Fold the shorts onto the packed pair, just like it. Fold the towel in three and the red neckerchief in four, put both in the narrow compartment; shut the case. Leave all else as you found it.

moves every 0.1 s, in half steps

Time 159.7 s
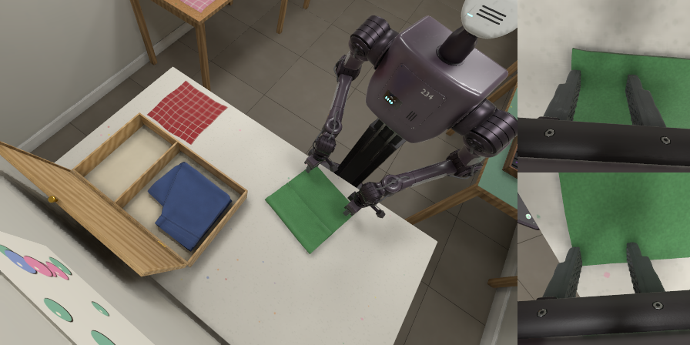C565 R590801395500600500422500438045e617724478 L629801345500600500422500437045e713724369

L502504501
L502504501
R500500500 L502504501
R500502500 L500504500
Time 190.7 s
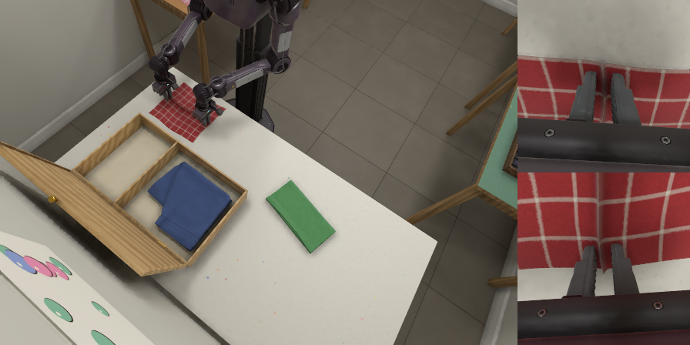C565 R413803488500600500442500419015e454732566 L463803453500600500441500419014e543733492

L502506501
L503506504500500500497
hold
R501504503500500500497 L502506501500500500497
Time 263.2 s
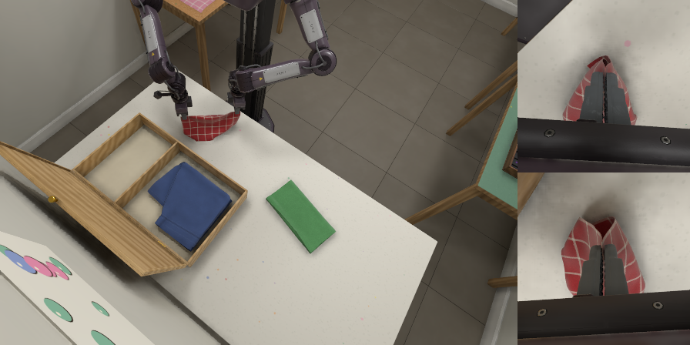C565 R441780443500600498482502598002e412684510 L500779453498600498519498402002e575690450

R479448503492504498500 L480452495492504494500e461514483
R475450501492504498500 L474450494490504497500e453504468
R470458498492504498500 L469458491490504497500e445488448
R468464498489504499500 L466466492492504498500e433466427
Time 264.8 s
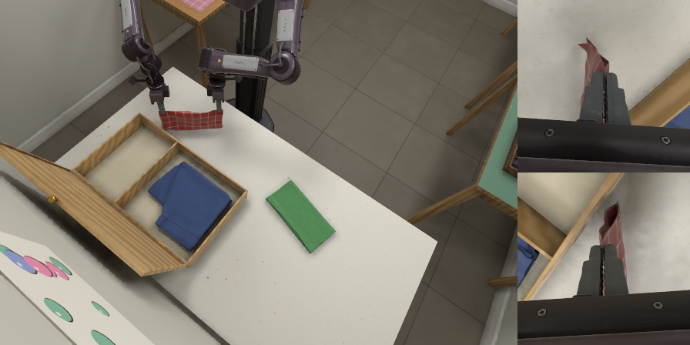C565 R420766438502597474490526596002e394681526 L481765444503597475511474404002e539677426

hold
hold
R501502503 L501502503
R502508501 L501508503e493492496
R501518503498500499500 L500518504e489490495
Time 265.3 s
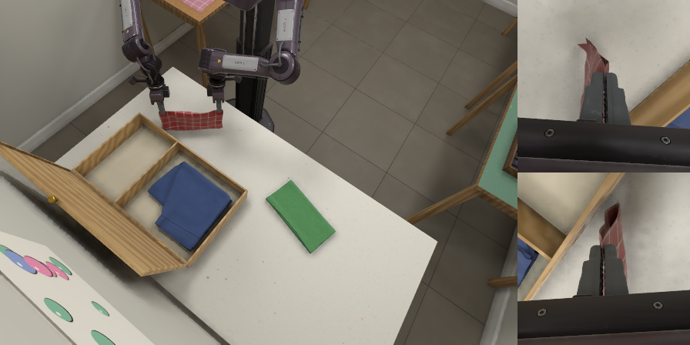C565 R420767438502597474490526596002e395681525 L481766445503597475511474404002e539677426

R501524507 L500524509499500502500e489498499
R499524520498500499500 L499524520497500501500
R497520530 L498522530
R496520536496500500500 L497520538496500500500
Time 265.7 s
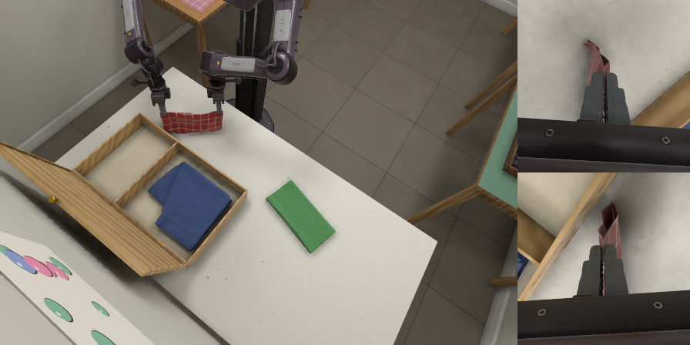C565 R420772441503596473490527596002e394683529 L480772448503596474511473404002e536679427

R497522538494500499500 L497520538
R498522537494500499500 L498520537494500499500
R498522535494500499500 L498522537494500499500
R498522532494500499500 L498524532494500499500
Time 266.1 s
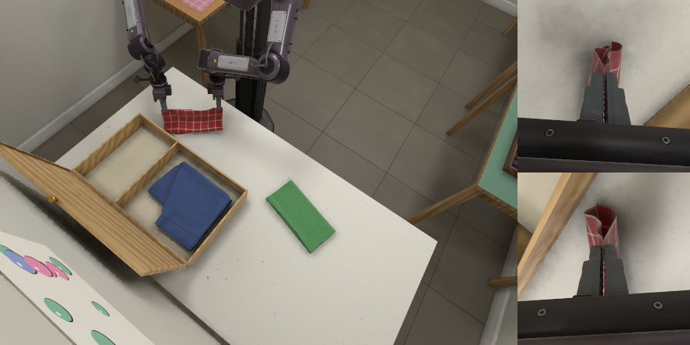C565 R419777449504595469490531594002e392684538 L479777456504595470511469405002e530684432

R498526532494500499500 L498526532494500499500
R498526532493500501500 L498526532493500501500
R499526533494500499500 L498526530493500501500
R498526530494500499500 L498526530494500499500
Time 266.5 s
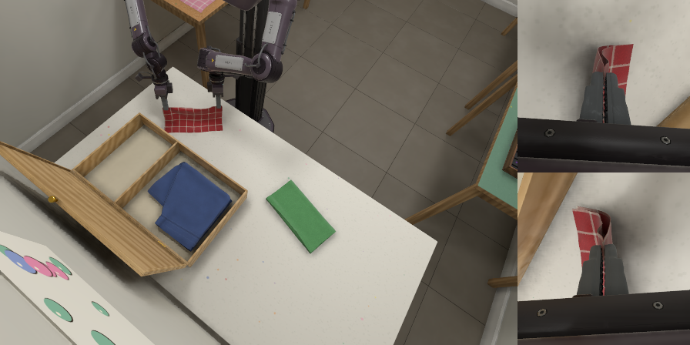C565 R418783456504594465490535593002e391685546 L478783463504594465511465407002e525690437

R497528530493500501500 L498528530494500499500
R498528530494500499500 L498528530494500499500
R498526530494500499500 L498526530493500501500
R498526530494500499500 L498526530493500501500
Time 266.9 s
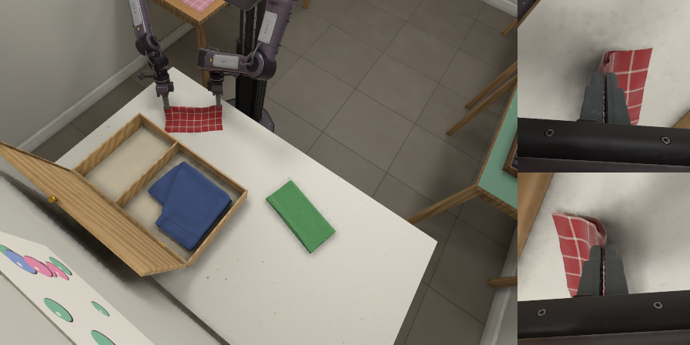C565 R417790463504592460490540591002e391686552 L478790470505592460510460409002e520695445

R500528531494500499500 L498526530494500499500
R500526531491500500500 L500526531494500499500
R498526530491500500500 L500526531494500499500
R499524529 L499522529496500500500
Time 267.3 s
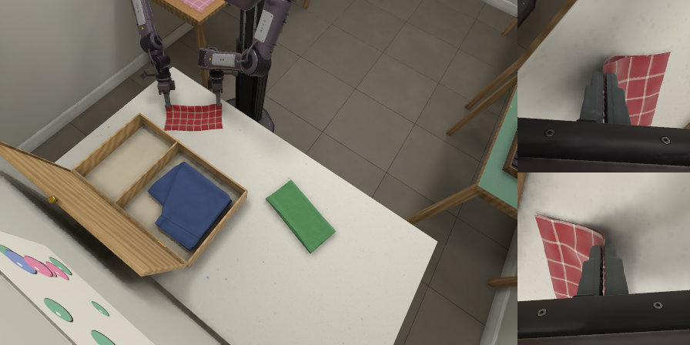C565 R417796470505589455490545589002e391687558 L477796476506589456510455411002e516699453

R498518521496500500500 L499518524496500500500
R501514516 L499514515
R502508510 L502508510497500501500
hold
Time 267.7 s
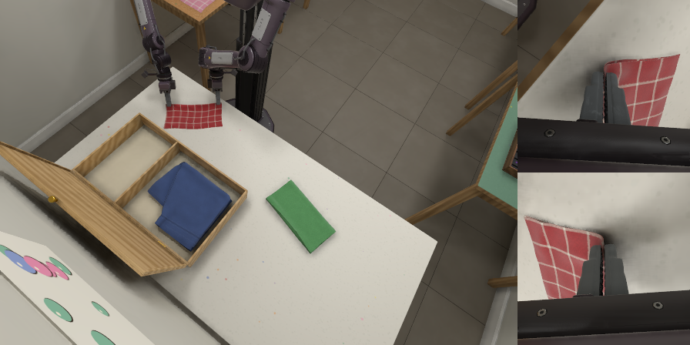C565 R416800473505588453490547588002e392688560 L476799480506588453510453412002e514701457

L502500501
hold
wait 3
R503500499 L504500500
R504500497 L505500498
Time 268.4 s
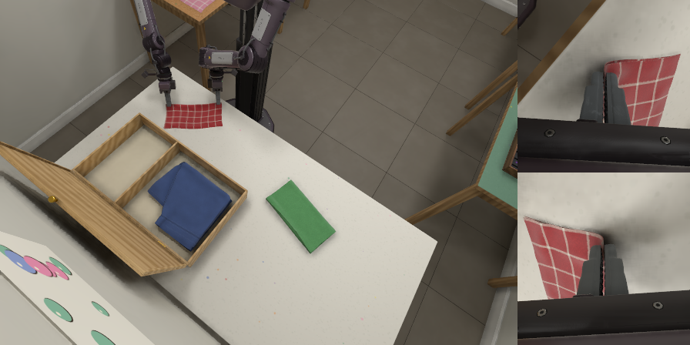C565 R416800473505588454490547588002e392688560 L476800480505588453510453412002e514701457

R505498498498500499500
hold
hold
hold
hold
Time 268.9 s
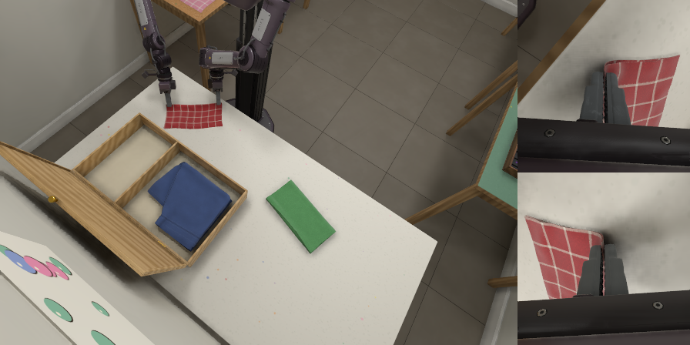C565 R416800473505588453491548588002e392688560 L477800480505588453510453412002e514701457

R501500503502500501506 L504500502502500501510
L503498504502500501506
R501498503502500501510 L503498504502500501510
R502498505502500501500 L502500505
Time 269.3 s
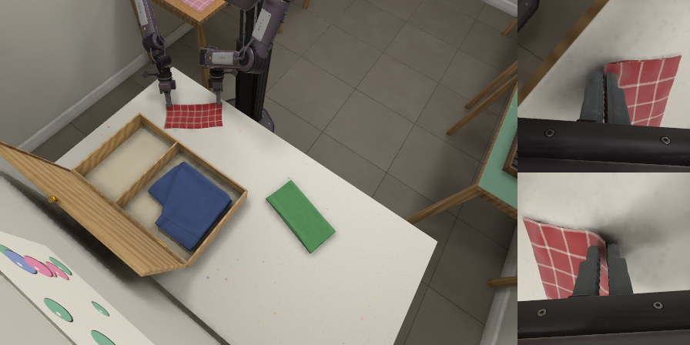C565 R416800474505589454490546588012e392688560 L477800481505589454510454412005e514701457

R502498505504500502510 L503500504503500499516
R502498505 L502498505504500500500
R501496503504500500506 L502498505506500501518
R502498505506500501500
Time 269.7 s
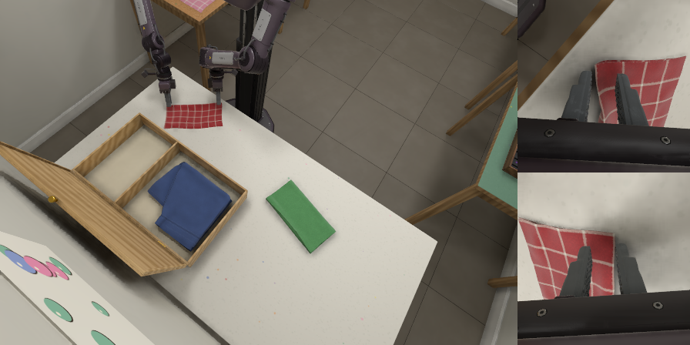C565 R416800475505590457490543590024e392687559 L477799482505590458510457410024e515700456

R503498504506500501506 L503498504504502500506
R502498505506500501500 L502498505506502501500
R500496504506500501506 L502498505506500501506
R502498505506500501500 L503498504506500501500
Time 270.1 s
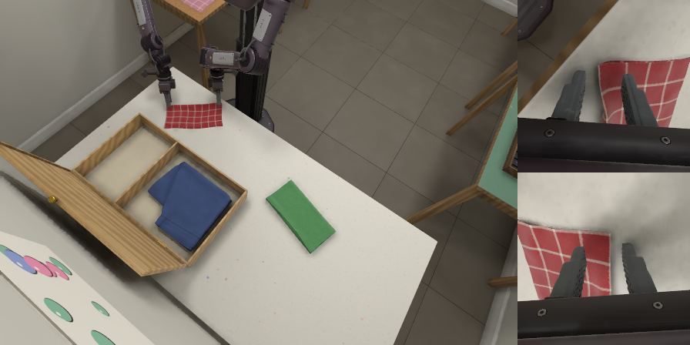C565 R416799476504592461490539592036e391687559 L477799483505592461510461408036e515699454

R502498505506500501504 L501498503507500504504
R502496505506500501500 L502498505508500502500
R503494504506500501500 L502496505506500501500
R503490504508500502500 L502492505506500501500
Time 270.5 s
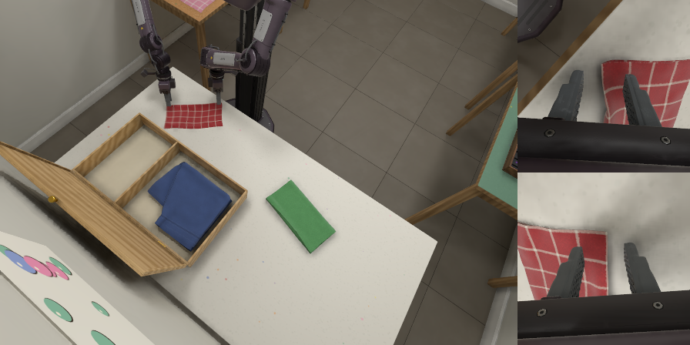C565 R416799477504594466490534593040e391687558 L477799484504594466510466406039e516698451

R501486503510500503500e494492486 L503486504508500502500
R501482503510500503500e492490485 L501480503511500501500
R505476504511502501506 L501476498513502502506
R510466507515512501500 L500468482515510501500
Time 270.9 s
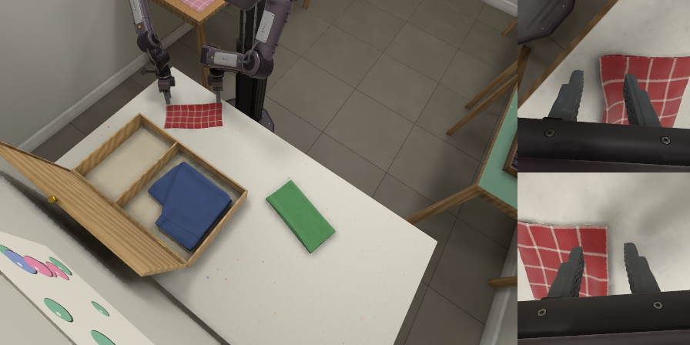C565 R416794478502597474492526596040e390685555 L476794483502597475508475404039e519696447

R513458511520522501511 L496460462518520500511
R517462511520528501500 L493462452518528500500
R518472509516530499506 L490472448515532501511e514442440
R520484510513532497500 L489484450513532500500
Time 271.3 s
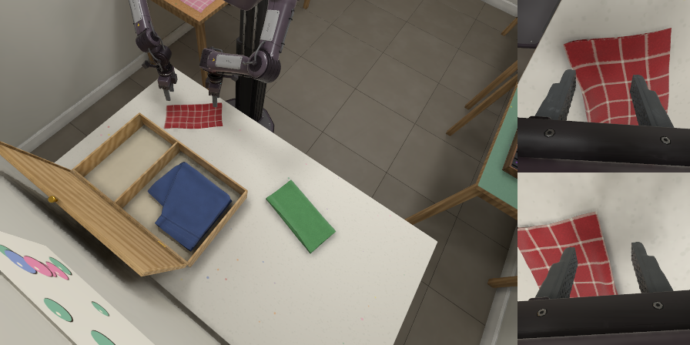C565 R419787480498599487513513598054e390686553 L474787472498599487487487402055e523685434

R521492508509530495503 L486492455511532501500
R519496507507526495500 L487496463506528501500
R515496505504522495500 L491496469504522500504
R514496503502518496500 L491496473504518502500
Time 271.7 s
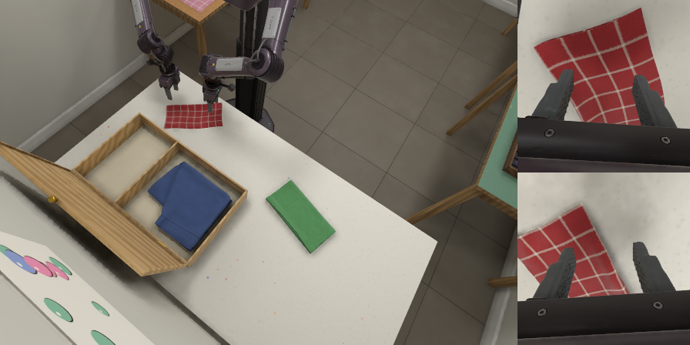C565 R423786481500600491532508594057e393689552 L471786464496600493468492406059e525678428

R513498502500516496503 L493498479504516502500
R511498501500514496500 L494498481504514502500
R511498501502512496500 L495498484504514502503
R513498502502512496500 L494498486502512501500
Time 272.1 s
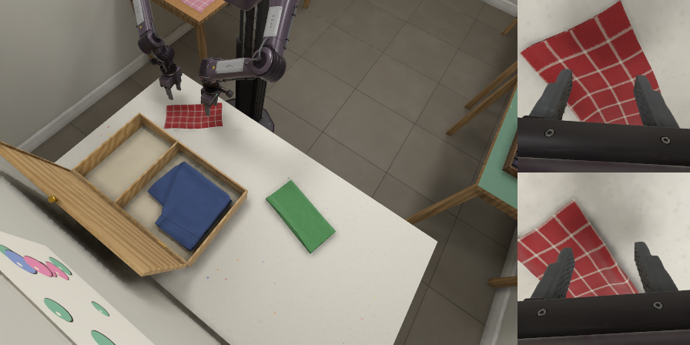C565 R425786481502600492542506590060e394690552 L469786460494600496457494410062e525675426

R512498504500512496500 L494498486502510501500
R506498501499508497500 L496500494502508501500
L501500498
hold
hold
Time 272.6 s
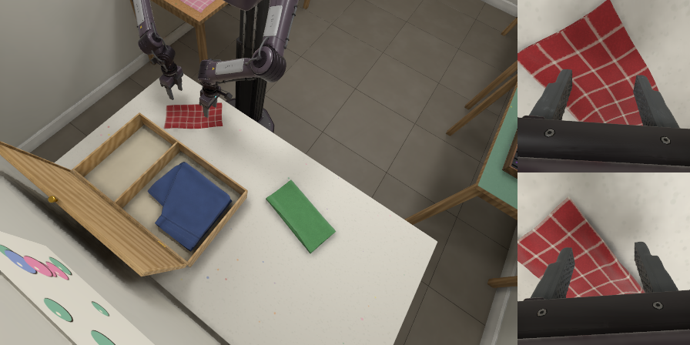C565 R426786481503600492547506588060e395691552 L469786458494600498453495412062e525674425

hold
hold
L501498503
hold
L501500503
L501500503
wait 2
R508500502501506498503 L496498494500506500500
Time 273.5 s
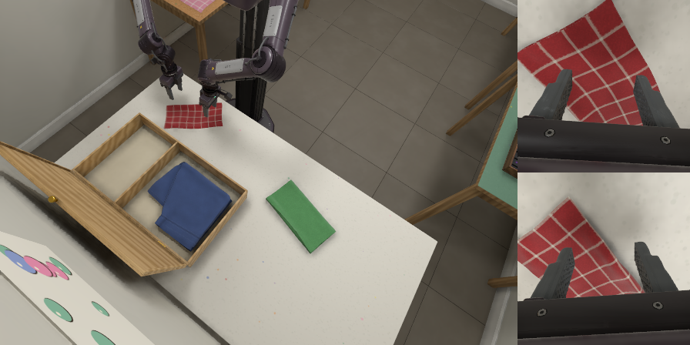C565 R426786481504600492547506588060e395691552 L468786459494600498453495412062e525674425

R512498504500512496500 L493498488500512500503e487488496
R513498502500514496500 L492498485502514501500
R513498502499514497504 L491498487502514501500
R513498500499514497500 L491498487502514501500
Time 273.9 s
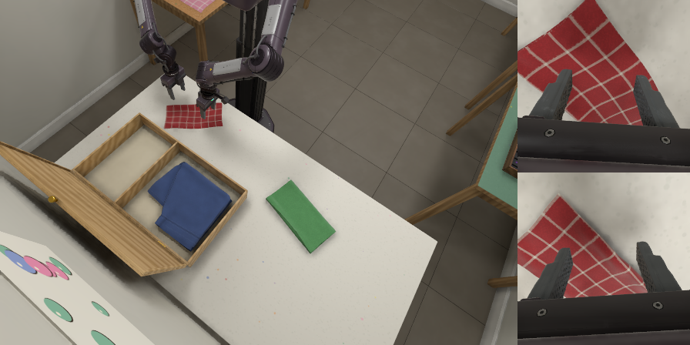C565 R429786481506599491556504583064e396692553 L466786455493600500443496418063e523672424

R513498502499514497500 L491498487502514501504
R513500502499514497500 L492498489502514501500
R513500502499514497500 L493498492502514501500
R511498501499514497503 L493500492503512499500
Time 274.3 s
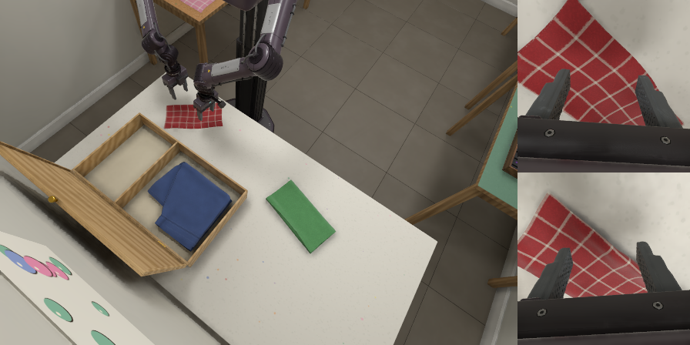C565 R431786481507599490565503576067e397693555 L464786453493600502435497424066e522670424

R511498501499512497500 L491500491501512498500
R511500501499512497500 L493498492500512500500
R511500501499512497500 L495498493502512501500
R512500499498512499500 L495500493502512501500
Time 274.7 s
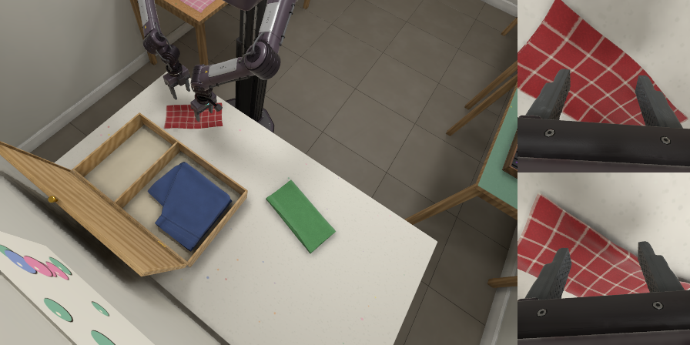C565 R433786481508599489572502569067e398694556 L462786451493600504428498431066e520669424

R512500499498512499500 L492500494500512500503
R511500501499510497500 L491500496500512500500
R509498500499512497500 L491500496502512501500
R510498498500512500500 L494498495502510501500
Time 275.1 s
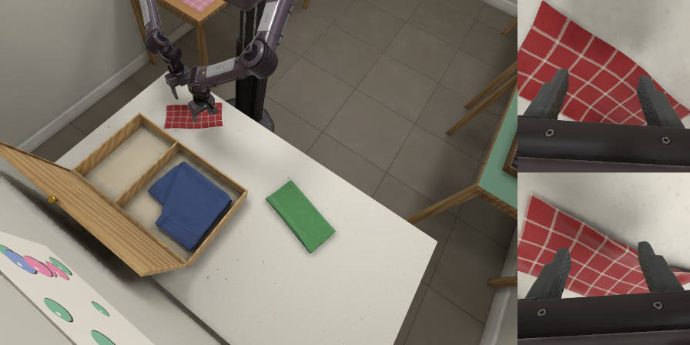C565 R435786480508599487578502562067e399695557 L460786449494600505422498438069e518669424

R510500498500510500500 L494498495502510501500
R510500498498510499500 L494500495500510500500
R512500499499510497500 L495500497500510500500
R509500500499510497500 L494500499502512501500
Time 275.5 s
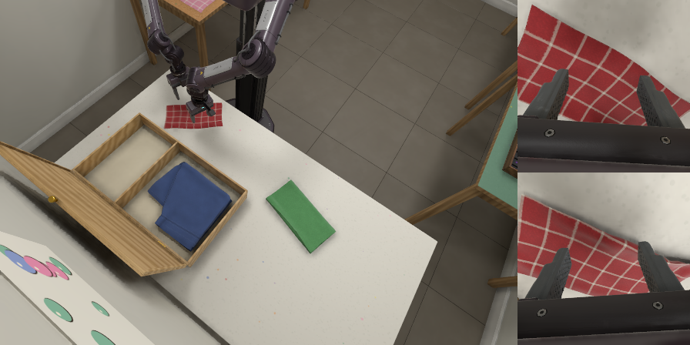C565 R437786480508599486582501557067e401696557 L458786448494600506418499443069e516668425

R509500500498512499503 L493500496502512501500
R510500498498512499500 L495500497501510498500
R511502496498512499500 L494500499501512498500
R513502497500516500500 L490502497500516500500
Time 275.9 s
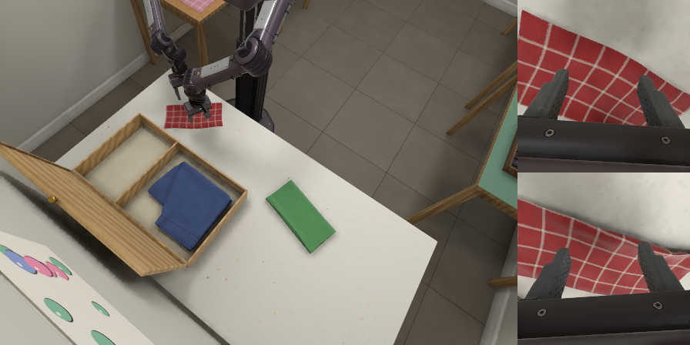C565 R439787479508598484588501547068e402697558 L456787447495600508412500453069e514668425

R515502496498520499500 L488502496500520500500e476492508
R519504494498524499500 L485502499502526501500e468492511
R523506494498530499500 L479504501502530501500
R524508492498532499500 L481508506500532500500
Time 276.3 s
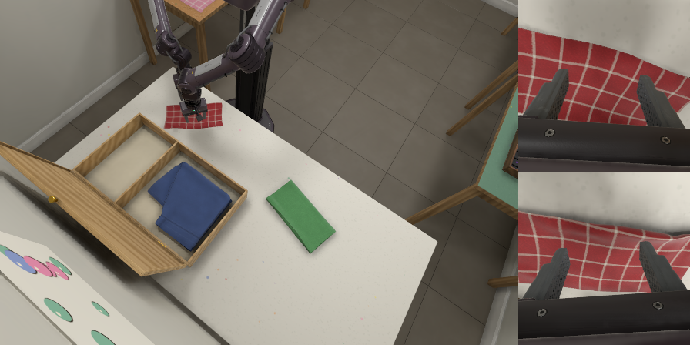C565 R443788477505598482596500528070e406700559 L452788447497599510404500472069e508667428

R521512490498532499500e517512493 L484512510500532500500
R516516490498528499500 L486516511500528500500
R513518491500522500500 L490520511500522500500e482524522
R512516495500516500500 L494514508500516500500e491522518
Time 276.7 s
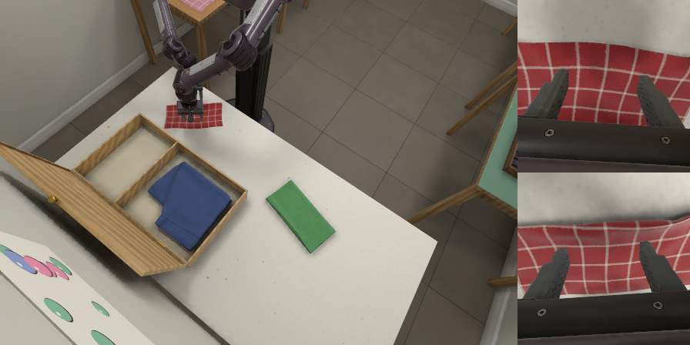C565 R447792475502598481600500509070e410702557 L449792449499599511400500492069e502669432

R508508497500510500500 L497508505500510500500
R504502500
L501500503
R502500501
hold
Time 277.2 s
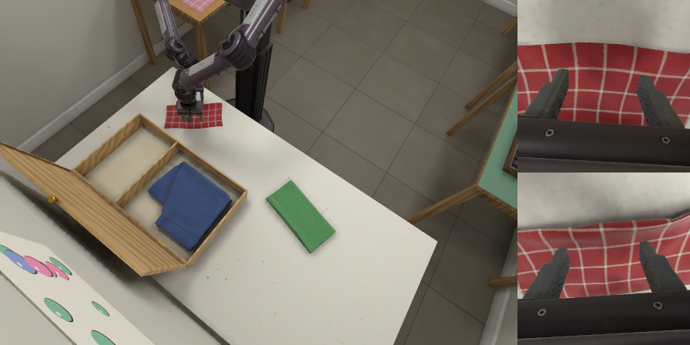C565 R447793475501598481600500506070e411703557 L448793450500599511400500495069e501671434

L502500501
R500506500499502502500 L502508501
R500516500 L501516503
R500526500 L501526503
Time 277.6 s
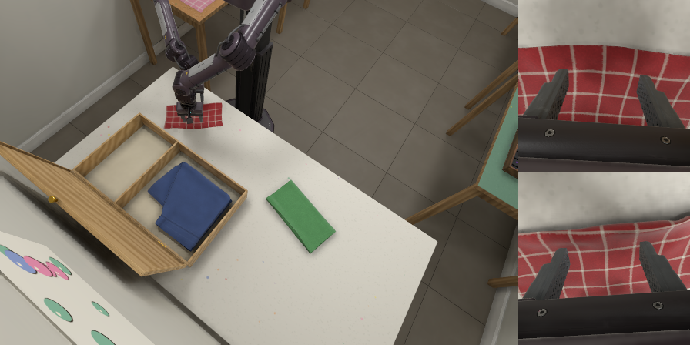C565 R447795474501598481600500505070e411703556 L448795450500599511400500495069e500672435

R499532502 L501532503499502502500
R499528502 L500526504
R499520502 L501518503
L502510501
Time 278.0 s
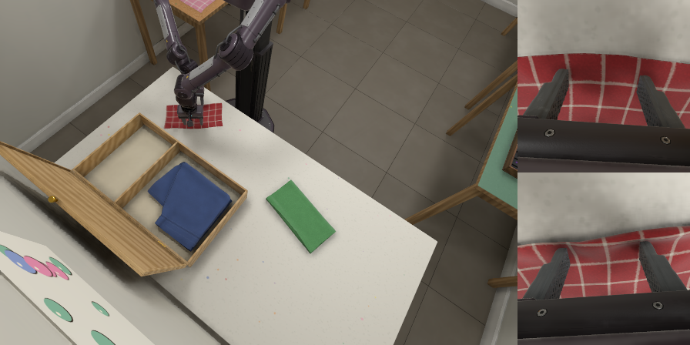C565 R446801475501598481600500505070e412704555 L448801450499599510400500495069e499676439

R502502501
hold
hold
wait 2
L502500501
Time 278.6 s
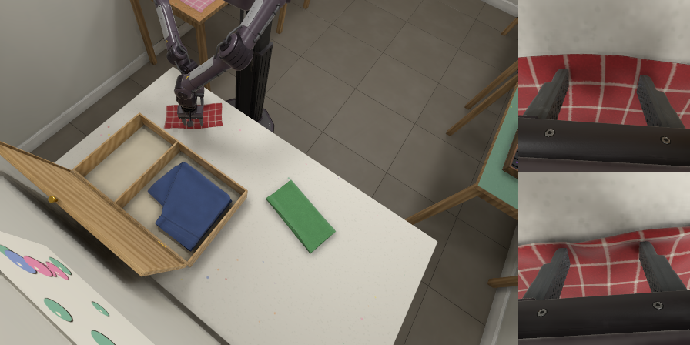C565 R446801474501598481600500505070e413704555 L448801450499599510400500495069e499676439

R502500501 L502502501
R502502501 L501504503
R502502501 L501506503
R500502500 L503506504
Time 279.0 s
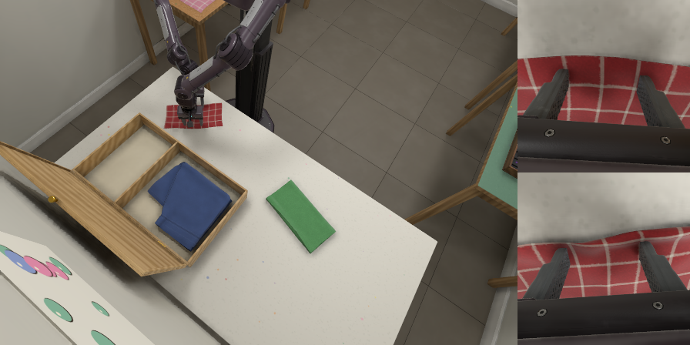C565 R447802474501598481600500505070e413704554 L447803450499599510400500495069e498677440

R500502500 L504506502
R502502501 L504506502
R502502501 L504506502500500500500
R500502500
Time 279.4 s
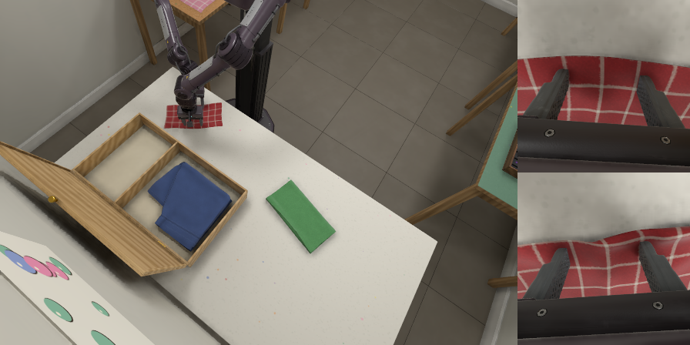C565 R447802474501598481600500505070e413704554 L447803450499600510400500495069e498677441

R500504500
R500504500500500500494 L504506502500500500495
L504504502
hold
hold
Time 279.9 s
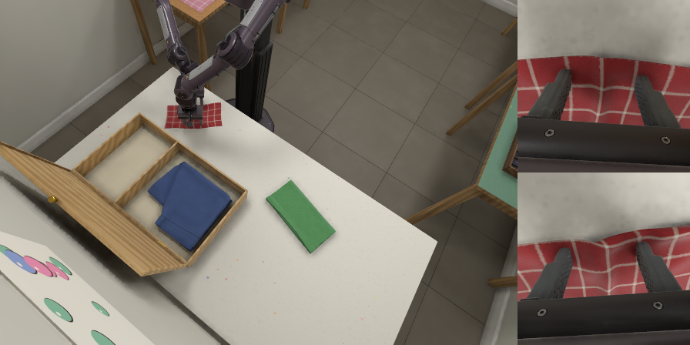C565 R446802474501598481600500505064e413704554 L447803450499600510400500495064e498678441

R502504501
hold
R502504501500500500494 L504506502500500500494
hold
L505504503
hold
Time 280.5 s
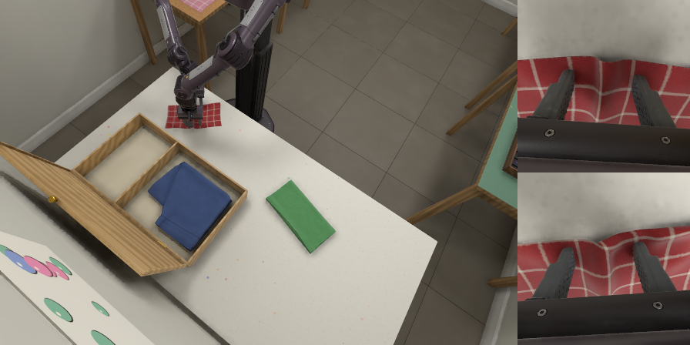C565 R447802474501598481600500505058e413704554 L447803450499600509400500495058e498678441

R501504503500500500494 L504506502502500501494
hold
R501504503
L505504503
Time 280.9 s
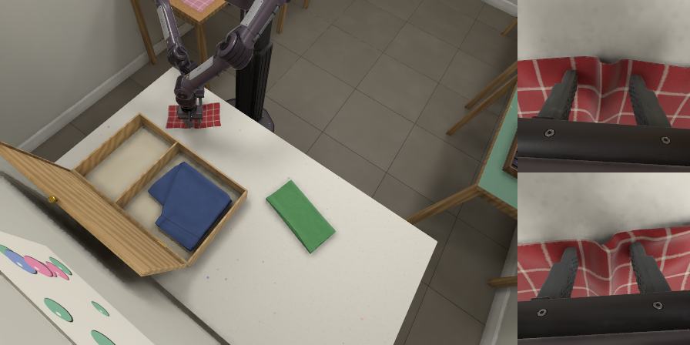C565 R447802474501598481600500505052e413704554 L447803450499600510400500495052e498678441

R501506503500500500494 L505504503500500500494
L504506502
hold
R501504503
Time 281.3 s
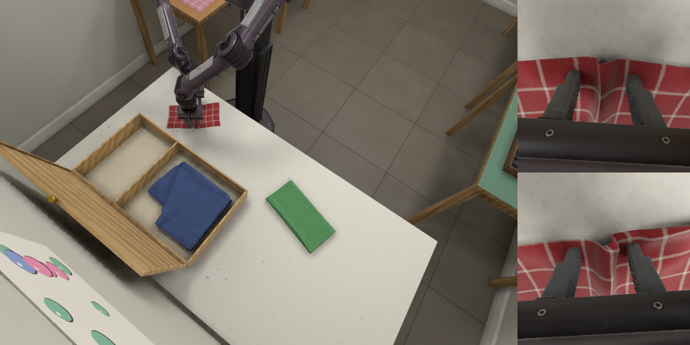C565 R447802474501598480600500505046e413704554 L447803450499600510400500495046e498678441

R501506503502500501494 L504506502500500500494
hold
R501506503500500500500 L504504502
hold
R501504503500500500494 L504506502502500501494
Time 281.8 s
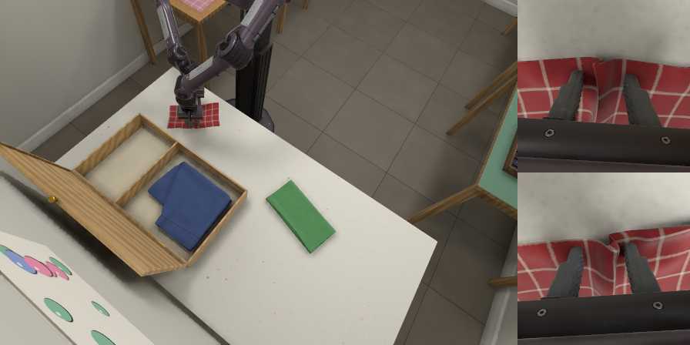C565 R447802474501598481600500505041e413704554 L447803450499600509400500495040e498678441

hold
hold
R501506503
R501506503500500500494 L505504503500500500494
